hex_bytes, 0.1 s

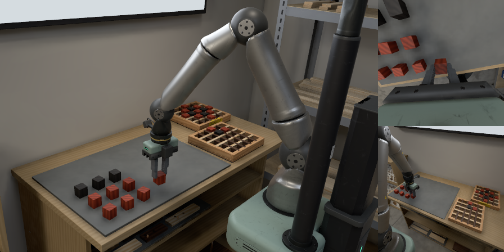R -57 652 1080, 0 100 0, 75 0 66, 30. Camera 1530, 3 40 91, 100 -6 0

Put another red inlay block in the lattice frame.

8548D2763800800800FF9
